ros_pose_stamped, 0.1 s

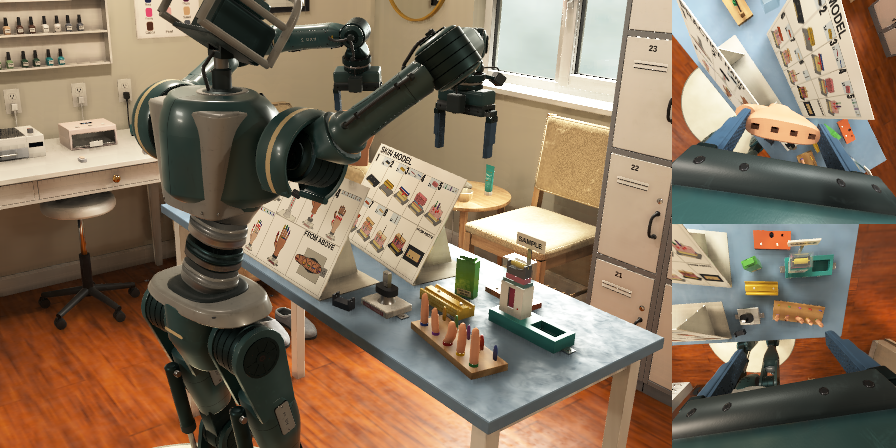R 405 -310 427, 0 0 -100, 0 -100 0, 110. L 500 71 421, 19 9 -98, 56 -83 3, 90. Base. Camera -845 -1178 806, 67 66 -35, 70 -71 1
right_pose: {position: {x: 0.4052, y: -0.3105, z: 0.4272}, orientation: {x: 1.000, y: 0.000, z: 0.000, w: 0.001}}
right_gripper: {position: 0.1100}
left_pose: {position: {x: 0.5000, y: 0.0713, z: 0.4205}, orientation: {x: -0.950, y: -0.294, z: -0.102, w: 0.014}}
left_gripper: {position: 0.0896}
base: {forward: 0.0000, left: 0.0000, turn_left: 0.000}

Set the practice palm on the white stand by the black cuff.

right_pose: {position: {x: 0.4049, y: -0.3106, z: 0.4273}, orientation: {x: 1.000, y: 0.000, z: 0.000, w: 0.000}}
left_pose: {position: {x: 0.4997, y: 0.0185, z: 0.4204}, orientation: {x: -0.976, y: -0.184, z: -0.118, w: 0.002}}
left_gripper: {position: 0.0799}
base: {forward: -0.0001, left: -0.0001, turn_left: 0.000}
